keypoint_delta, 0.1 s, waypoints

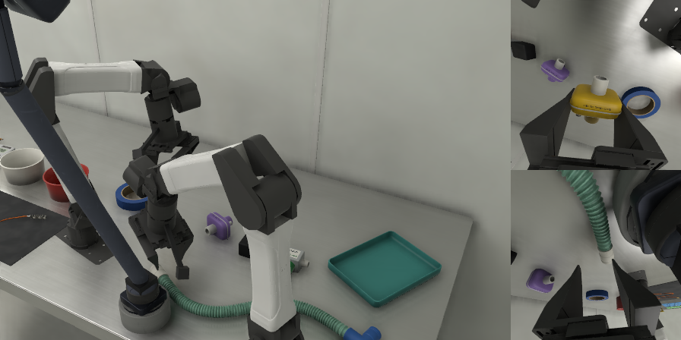R -176 754 870, -16 92 36, -84 7 -54, 53. L -209 669 1063, 13 99 -2, -91 13 39, 68. Camera 1672, 1 52 86, 100 -1 0

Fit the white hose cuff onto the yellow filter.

R489501498496500503498499500 L500500499508498497490501504
